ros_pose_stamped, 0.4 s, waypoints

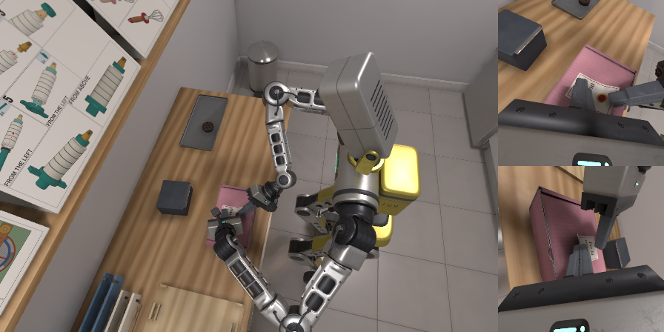R 394 149 909, 65 52 -56, 64 2 77, 0. L 459 162 910, 29 -72 -63, -93 -36 -2, 0. Base. Camera 249 498 1917, 14 -47 -87, -97 -22 -4
right_pose: {position: {x: 0.3941, y: 0.1494, z: 0.9087}, orientation: {x: 0.532, y: 0.703, z: 0.456, w: 0.118}}
right_gripper: {position: 0.0001}
left_pose: {position: {x: 0.4587, y: 0.1625, z: 0.9099}, orientation: {x: 0.743, y: -0.514, z: 0.359, w: 0.233}}
left_gripper: {position: 0.0000}
base: {forward: 0.0000, left: 0.0000, turn_left: 0.000}

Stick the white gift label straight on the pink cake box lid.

right_pose: {position: {x: 0.3946, y: 0.1489, z: 0.9089}, orientation: {x: 0.533, y: 0.703, z: 0.456, w: 0.118}}
right_gripper: {position: 0.0000}
left_pose: {position: {x: 0.4588, y: 0.1599, z: 0.8937}, orientation: {x: 0.743, y: -0.514, z: 0.359, w: 0.233}}
base: {forward: -0.0002, left: 0.0000, turn_left: 0.000}
